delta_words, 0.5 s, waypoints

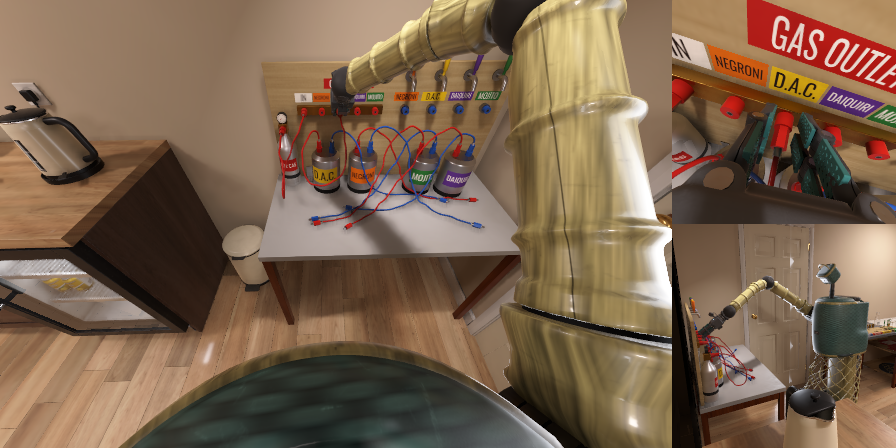R 16 329 958, -5 57 82, 100 1 6, 31. Base. Camera 686, 0 72 69, 100 0 0

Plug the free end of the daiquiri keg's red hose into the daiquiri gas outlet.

R right 1 up 14 near 18 ccw 1 open 3 B500500500
